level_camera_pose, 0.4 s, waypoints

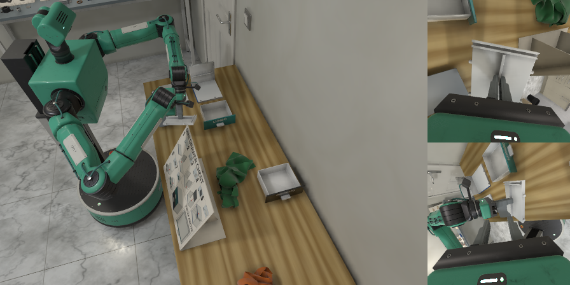R -210 860 920, 0 75 66, 1 66 -75, 40. L -203 1010 992, -2 86 -50, -5 -50 -86, 4. Base. Camera 1148, -3 78 63, 100 4 0
R447715480500575566501566425040 L449753498498586450495450414004 B500500500

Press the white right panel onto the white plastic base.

R449721486501576565500565424040 L453734503500567426499426433000
